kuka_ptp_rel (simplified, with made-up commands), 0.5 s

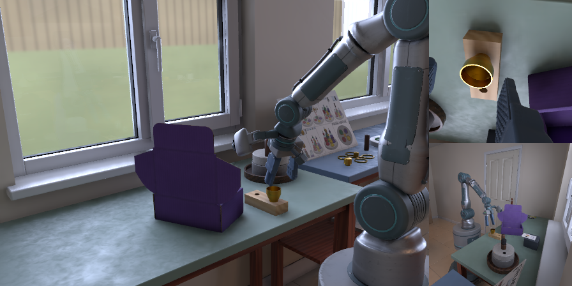R joints -19 -9 141 -13 25 25, 398 101 117, 42 4 -91, -8 100 1, 65. Torso joints 10. Base. Camera -608 656 516, 91 -34 -24, -36 -93 -3

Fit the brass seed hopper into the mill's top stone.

PTP_REL {A1 1.26, A2 7.52, A3 -0.57, A4 -6.11, A5 -6.23, A6 6.46}
GRIP(62.4)
